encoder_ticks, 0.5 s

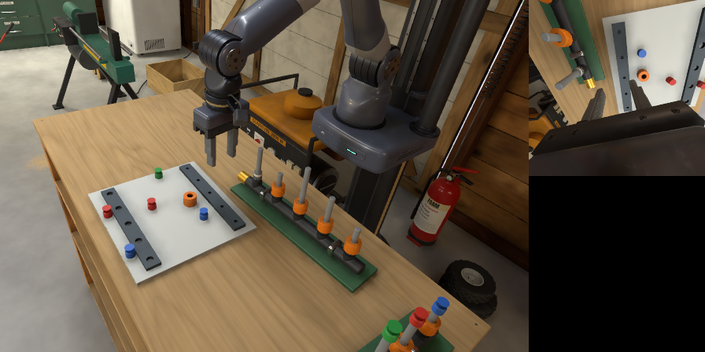R joints -4 44 73 0 64 85, 574 36 132, -2 0 -100, 99 15 -2, 46. Torso joints 520. Base. Camera 928 588 577, -53 -60 -60, -79 60 10
2003,2554,2878,2048,2771,3020,46,520,0,0,2048

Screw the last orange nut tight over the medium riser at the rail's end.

2021,2654,2778,2049,2765,2633,46,520,0,0,2048
